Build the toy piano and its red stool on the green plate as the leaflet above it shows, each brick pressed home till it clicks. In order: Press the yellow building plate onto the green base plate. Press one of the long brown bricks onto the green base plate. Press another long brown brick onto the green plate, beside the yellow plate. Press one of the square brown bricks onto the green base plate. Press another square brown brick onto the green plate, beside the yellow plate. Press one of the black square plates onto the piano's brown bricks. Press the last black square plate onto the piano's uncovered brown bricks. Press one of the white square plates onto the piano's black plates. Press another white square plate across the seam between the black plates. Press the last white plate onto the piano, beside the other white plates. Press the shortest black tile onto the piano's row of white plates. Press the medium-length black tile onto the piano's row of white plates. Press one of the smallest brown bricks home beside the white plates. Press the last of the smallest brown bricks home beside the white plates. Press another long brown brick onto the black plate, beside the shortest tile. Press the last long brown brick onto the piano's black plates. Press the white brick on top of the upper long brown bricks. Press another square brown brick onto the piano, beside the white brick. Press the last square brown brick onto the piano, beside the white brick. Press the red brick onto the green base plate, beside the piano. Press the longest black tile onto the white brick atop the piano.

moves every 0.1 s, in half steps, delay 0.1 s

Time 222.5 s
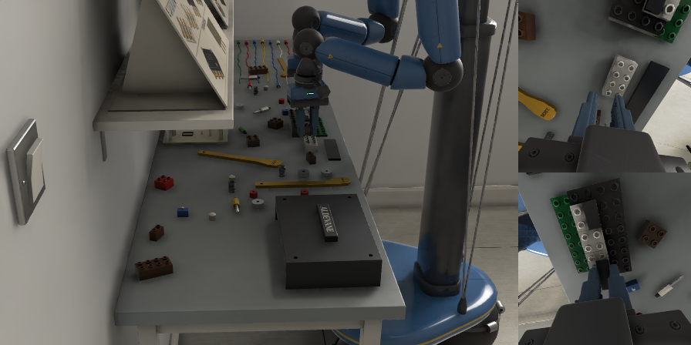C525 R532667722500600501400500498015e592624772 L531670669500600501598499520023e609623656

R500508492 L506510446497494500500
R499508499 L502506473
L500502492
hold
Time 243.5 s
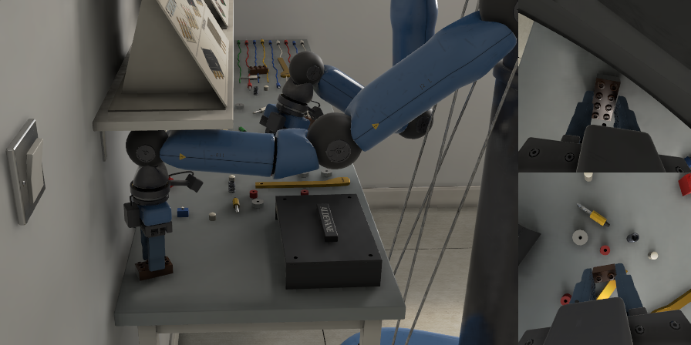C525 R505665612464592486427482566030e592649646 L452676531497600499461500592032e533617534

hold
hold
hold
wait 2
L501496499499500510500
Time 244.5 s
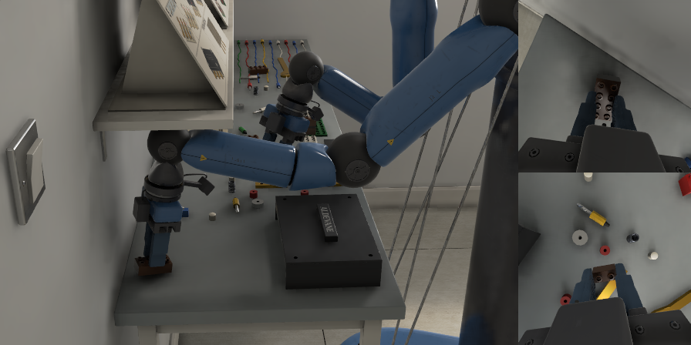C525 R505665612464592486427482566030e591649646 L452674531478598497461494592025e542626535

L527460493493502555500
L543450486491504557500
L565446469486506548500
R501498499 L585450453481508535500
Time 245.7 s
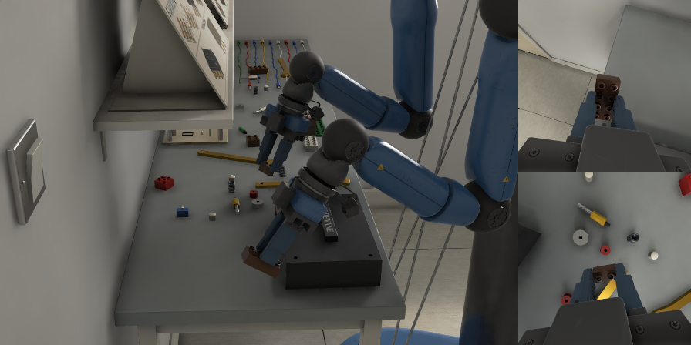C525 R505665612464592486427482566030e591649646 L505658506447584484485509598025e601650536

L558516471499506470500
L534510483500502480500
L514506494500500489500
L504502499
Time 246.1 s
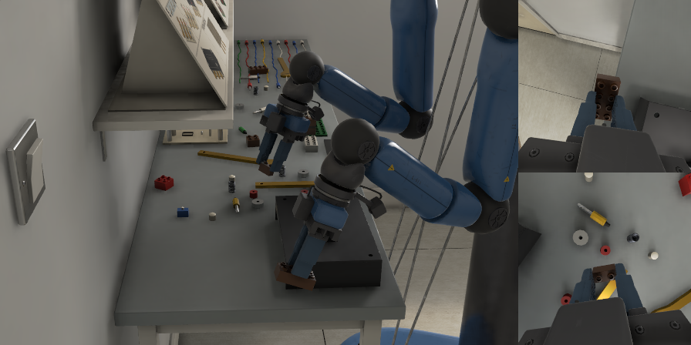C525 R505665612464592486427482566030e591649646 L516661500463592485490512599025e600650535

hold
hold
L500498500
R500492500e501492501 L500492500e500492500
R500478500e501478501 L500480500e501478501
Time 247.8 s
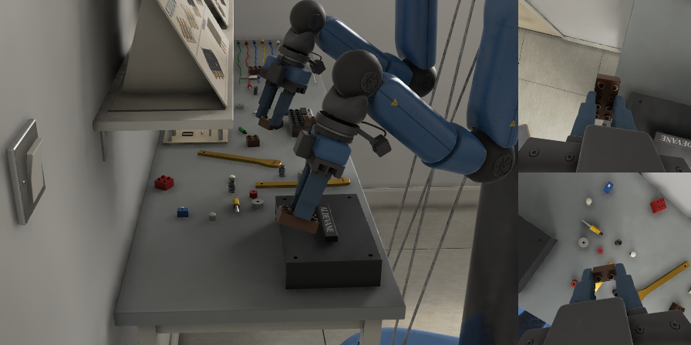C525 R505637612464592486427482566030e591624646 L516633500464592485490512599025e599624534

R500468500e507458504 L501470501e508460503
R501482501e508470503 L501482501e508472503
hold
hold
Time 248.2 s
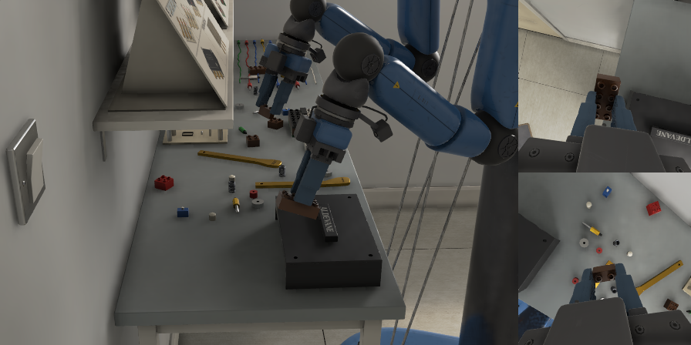C525 R505631612464592486427482566030e592615646 L516627500464592485490512599025e600616535

R499498499
hold
hold
B500499500
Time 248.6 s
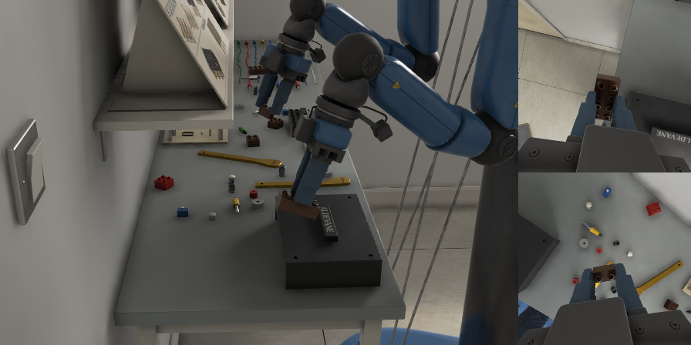C525 R505631612464592486427482566030e592615646 L516627500464592485490512599025e600616535

B499495499
B499489498
L500498503 B498482496
B498476495
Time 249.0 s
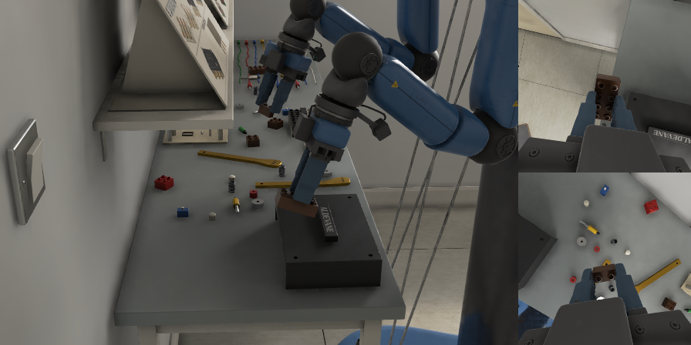C525 R505631615464592486427481566030e591615649 L516628503464592486491512599025e599616537

B497470494
B496465493
B495460492
B495456491
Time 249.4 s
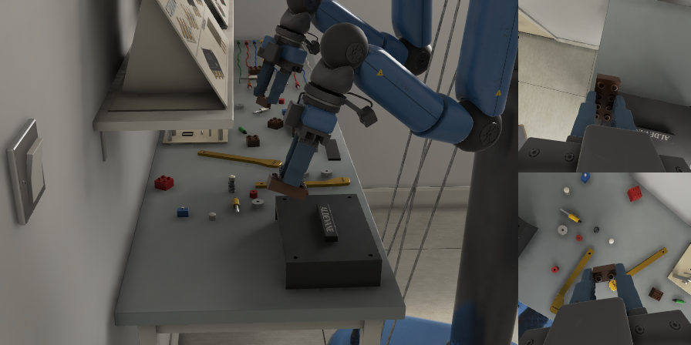C525 R504631632464592487428482567030e591615662 L512628520464592486493512599025e597616550

B495452490
B495449490
B494446489
B494445489
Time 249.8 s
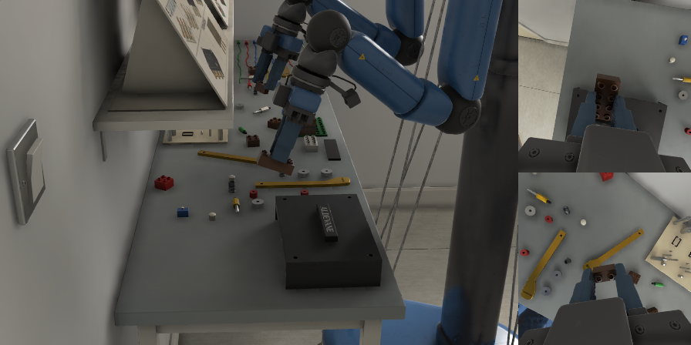C525 R503631657463592488431481570030e591615683 L508628544464592487496512599025e594616572

B494444489
B494444488
B493444488
B494445489
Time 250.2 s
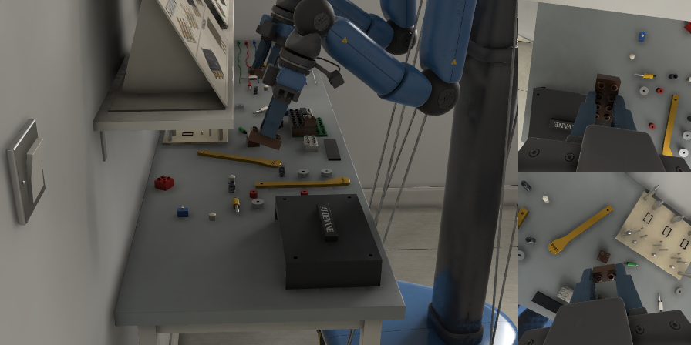C525 R503631686463592489433482572030e592615709 L504627573463592488499512599025e590616597

B494446489
B494449489
B495452490
B496456492
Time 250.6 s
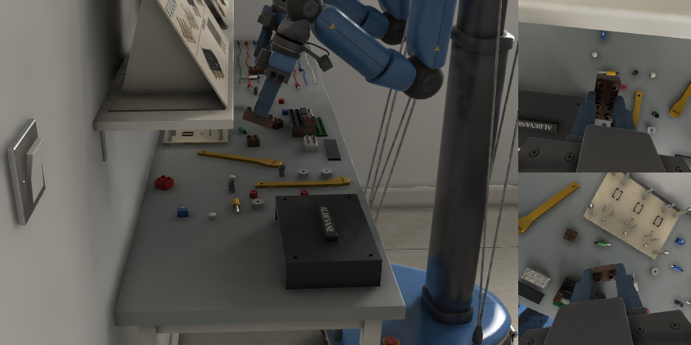C525 R504631713463592490436482574030e594615733 L501627600463592490503512599025e588616622

B496460492
B496466493
B497471494
B497477495
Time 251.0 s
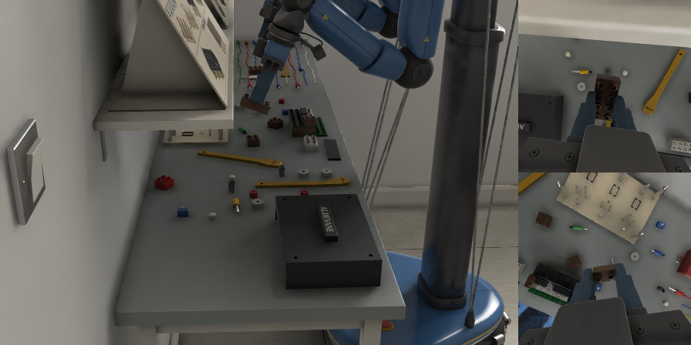C525 R505631732462592491437482576030e595615751 L500627620463592490505512599025e587616640

B498482496
B499489498
B500495499
hold
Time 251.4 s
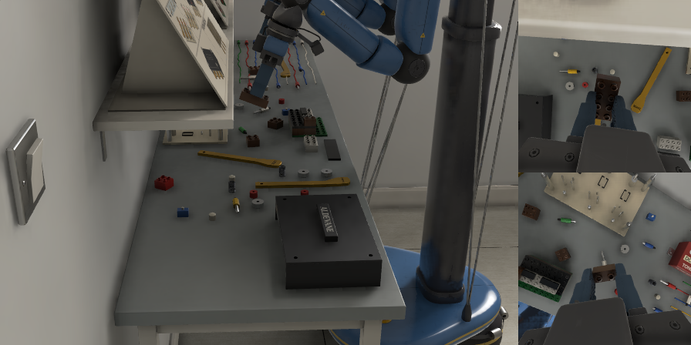C525 R506631740462592491438482576030e596615760 L499627628462592491506512599025e587616648

hold
hold
hold
hold
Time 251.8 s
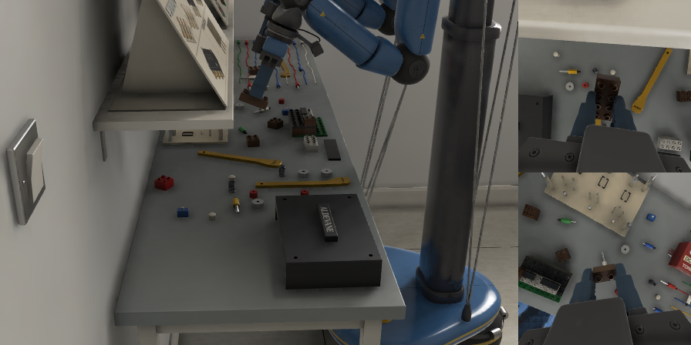C525 R505631739462592492438481576030e596615760 L499628627462592491506512599025e587616649

hold
hold
hold
R509510494503492497500
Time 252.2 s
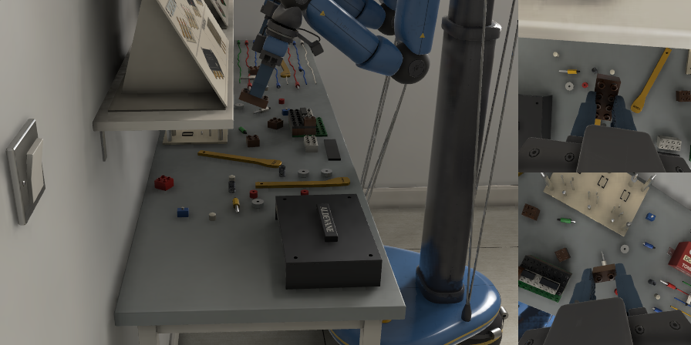C525 R505631740462592492438482576030e596615760 L499627628462592491506512599025e587616649

R521524490507482493500
R540548480513464487500
R557568472516448482500
R570584468514436477500
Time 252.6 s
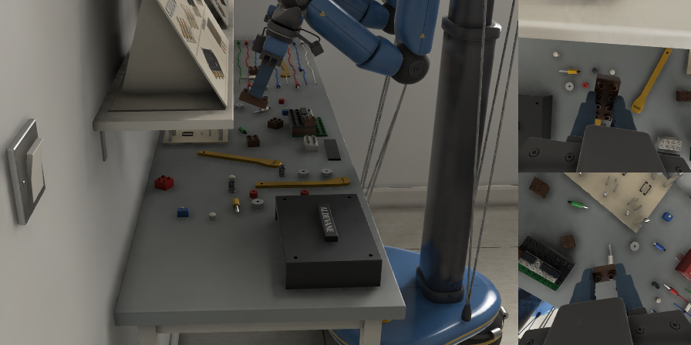C525 R512639736471595492423482561030e599615761 L499627627462592491506512599025e587616649

R577592464513428476500
R572586465509430477500
R564574471504438479500
R544554479502456484500
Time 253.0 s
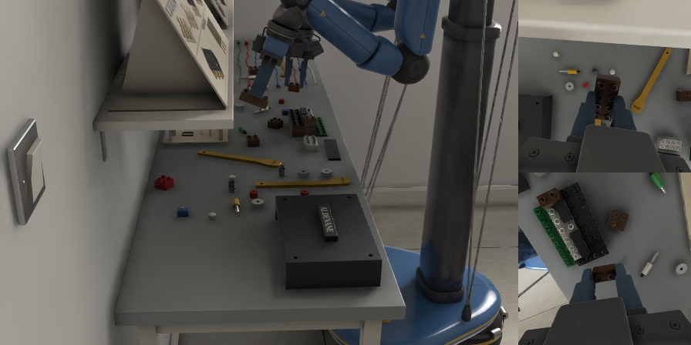C525 R527658729493599491401494512030e604614765 L499627627462592491506512599025e587616649

R527534487500474492500
R513518493500488494500
R504510499
R500506500
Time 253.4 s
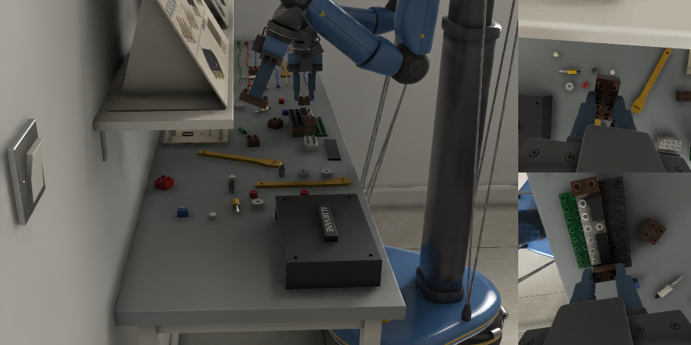C525 R533665726501600491400500494030e604613767 L499627627462592491506512599025e587616649

hold
hold
hold
R504500504500502503500
R507504507500504503500
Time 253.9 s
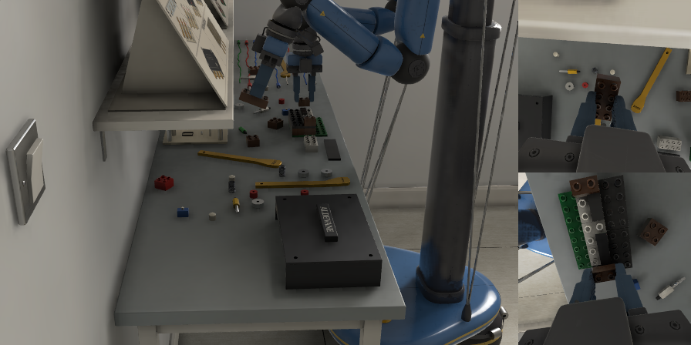C525 R533666726501600490400501494030e604613767 L499627627462592491506512599025e587616649

R507514504
R503520500
R500514500
hold
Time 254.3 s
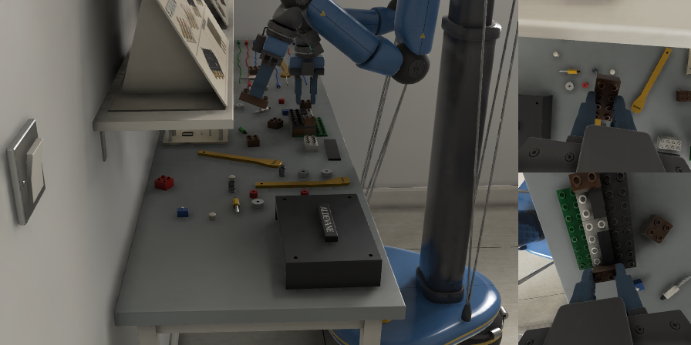C525 R534668727500600490400499496030e606613768 L499627627462592491506512599025e587616649

hold
R500506500
R500512500
R500510500
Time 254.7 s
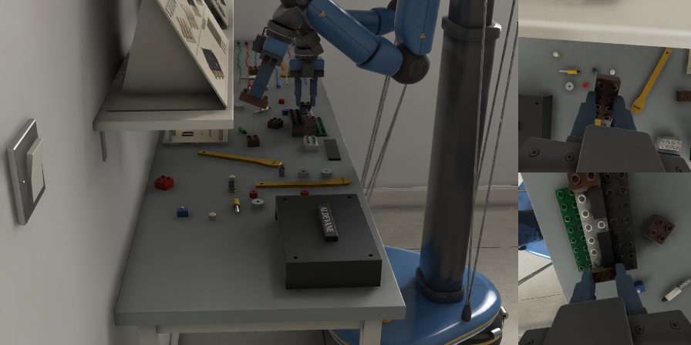C525 R534670727500600490400499496030e606613768 L499627627462592491506512599025e587616649

hold
hold
R500502500500500500510 L504506513497506497500
R500498500500500500508 L511512531494516494500
L519524560492530489500
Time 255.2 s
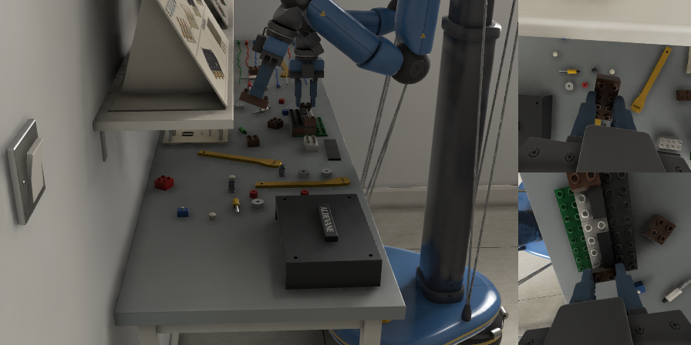C525 R534670727500600490400499496030e606613768 L500628628463592491508513599025e587616649

L529534584490542484500
L535542601489552483500
L537544609490556482500
L540546612492558480500
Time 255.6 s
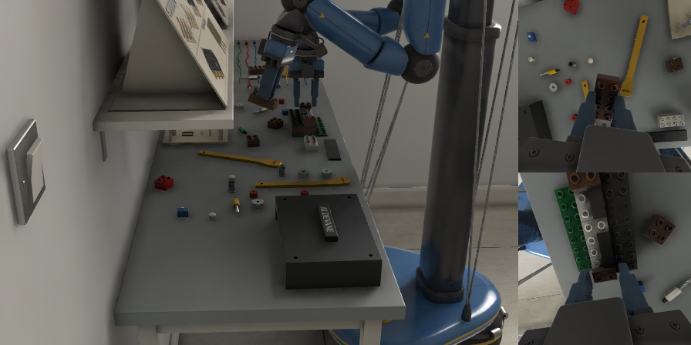C525 R534670727500600490400499496038e606613768 L505635645470595493538518591025e594616650

R499498501 L540548612492560480500
R494486511500506497500 L539548613494560480500
R491474528500512497500 L539548613497560480500
R480472562500524497500 L539548613499562482500
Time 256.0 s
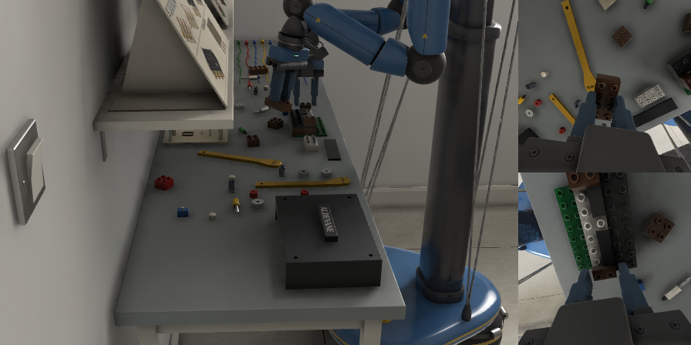C525 R533668728500600490400500498038e606613767 L514645670482598496576516564025e595616648

R470478595501534496493 L539546613502560484500
R465486616504540496500 L536542608503556486500
R462494624504544496500 L532538595503550486500
R462502627504544496500 L522528568504536490500
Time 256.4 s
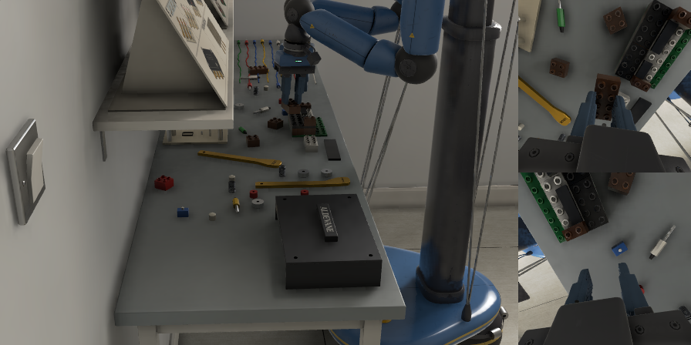C525 R528663747501600491402503521038e606613759 L523656694494600500597506524025e590616650

R461506628506544497500 L514516543504522493500
R459508627507544499500 L506510520503512497500
R461510626506542497500 L503510506
R462510627506544497500 L500506500
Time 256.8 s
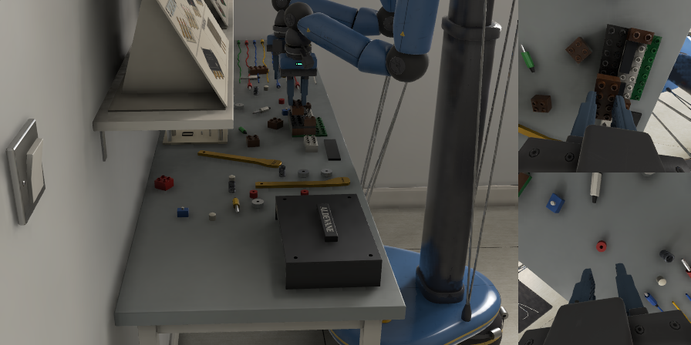C525 R519664775500600493415504552031e594615754 L526660704500600503600500504025e587616652

R462510630507544499500
R461512628507542499500
R459514627506542497500
R459514627504544499500
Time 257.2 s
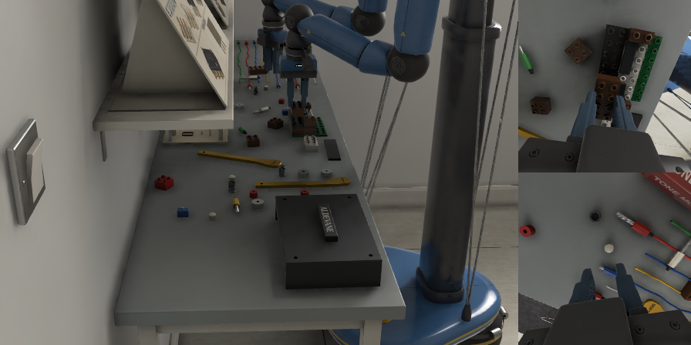C525 R511667803500600496436503577031e578616762 L526661704499600503600500504025e587616652

R462514627506544500500
R464514623506542500500
R465514610506538500500
R474510582506528500500
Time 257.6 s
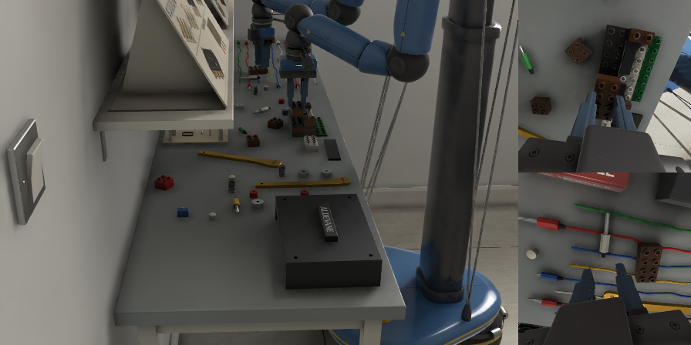C525 R503670830500600498464502593031e562611777 L526661704499600503600500504025e587616652

R484506552503516500500
R491504525501508501500
hold
hold
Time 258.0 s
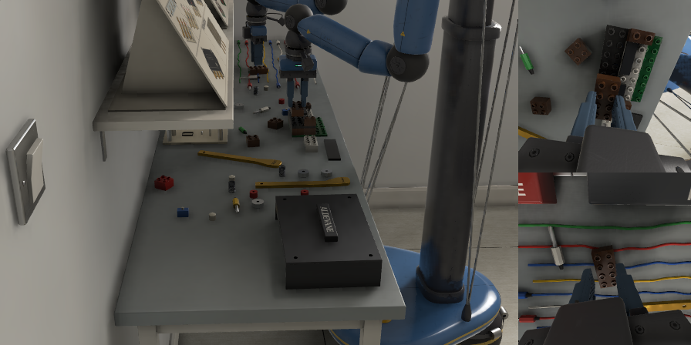C525 R500672843500600499479501598031e555606787 L526661705499600503600500504025e587616652

R503504500501498499500 L501516499
R507510501501496499500 L503532500499498499500
R506516503500496500500 L501530501
R503518500 L501520501
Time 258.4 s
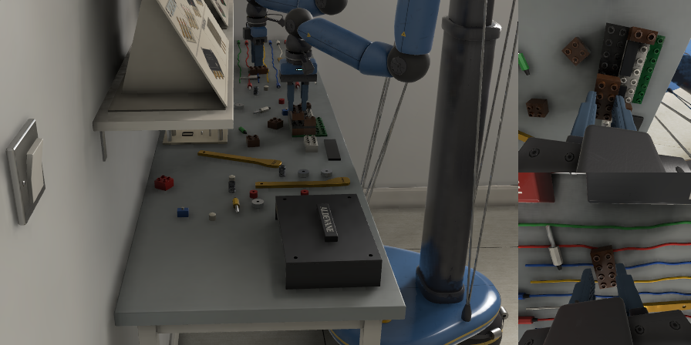C525 R500673843500600500477500597031e556606786 L527665704500600502600500505025e588616652

R500510500
L501502499
R500500500
hold
R500500500500500500482 L500502500
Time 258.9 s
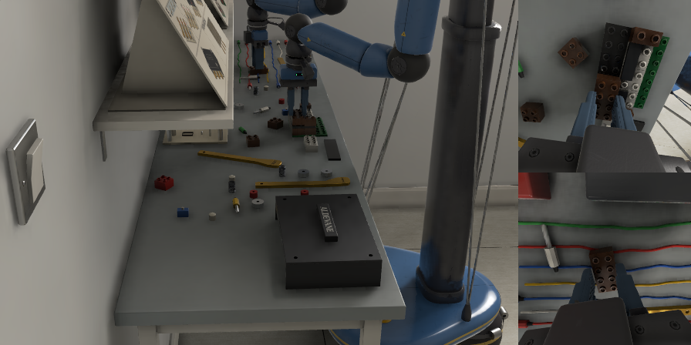C525 R501676844500600500477500597031e556606787 L527667704500600502600500505025e588616652

L500510500
L500518500
L500526500
L500530500
L501528499
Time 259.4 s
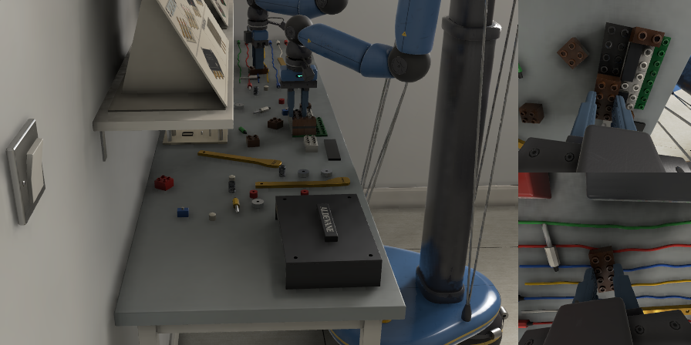C525 R501676843500600500477500597025e556606787 L527668704500600502600500505025e588616652

L501528499
hold
L501528499501500499500
hold
hold
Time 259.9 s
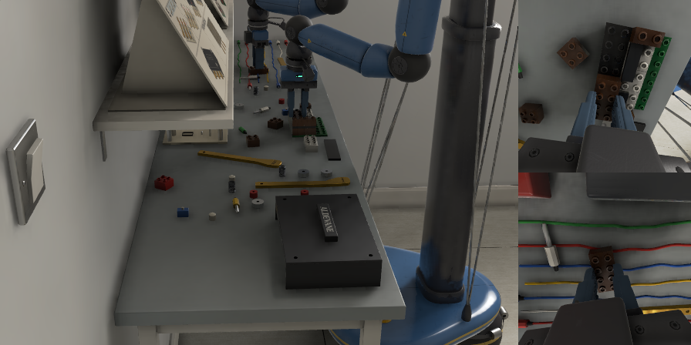C525 R501676843500600500477500597025e556606787 L527669705499600503600500505025e588616652

hold
hold
R494502503
hold
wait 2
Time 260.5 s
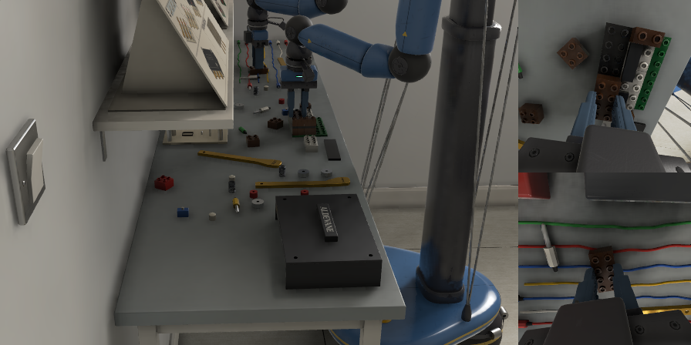C525 R501676844500600500477500597025e555606787 L527669705499600503600500505025e588616652

R497484497500498500500 L500514500500500500510
R500464489501492501500 L500502500499500499507
R506446460500482503500 L500500500501500499500
R515434429500472503500
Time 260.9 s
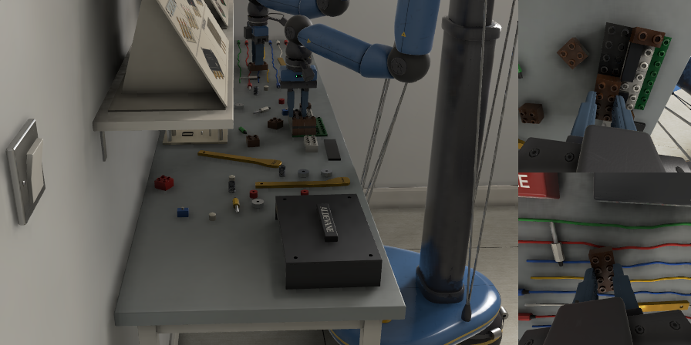C525 R501671842499600501472499596025e557607785 L527668705500600502600500505027e588616652

R523442401501464501500 L504500499
R526460384500460500500
R528474377500460500500
R528484374499460499500 L499498499
